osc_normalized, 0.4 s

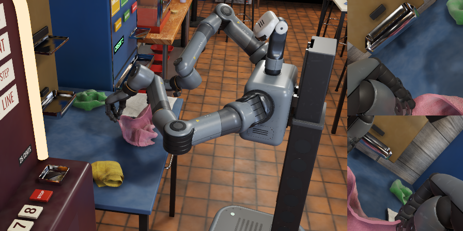R 530 50 892, 40 -4 -92, 91 -7 40, 0, tips 16 40 124, 24 50 125, 6 48 125, -13 48 121. L 608 210 880, -2 0 -100, -97 -24 2, 0, tips 14 -44 123, 24 -49 124, 6 -53 127, -13 -47 121. Base. Camera -99 1521 1705, 29 -83 -48, -94 -35 3

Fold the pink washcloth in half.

[0.135, -0.025, 0.175, 0.016, 0.189, 0.167, 0.99, 0.000, 0.000, 0.000, 0.000, 0.000, 0.000, 0.000, 0.000, 0.000, 0.000, 0.000, 0.000, -0.090, 0.138, 0.217, 0.003, -0.031, 0.000, 1.00, 0.000, 0.000, 0.000, 0.000, 0.000, 0.000, 0.000, 0.000, 0.000, 0.000, 0.000, 0.000, 0.000, 0.000, 0.000]
